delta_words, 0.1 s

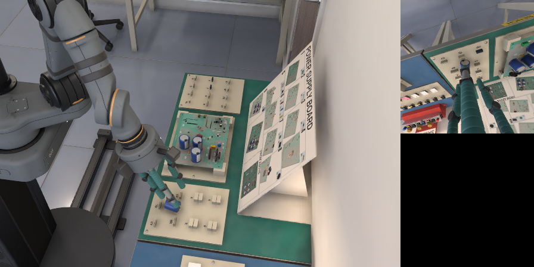R -69 900 636, 38 92 -8, -25 18 95, 51. Base. Camera 1775, 0 73 68, 100 0 0

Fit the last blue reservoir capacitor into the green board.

R left 1 tipaway 3 cw 9 tipright 2
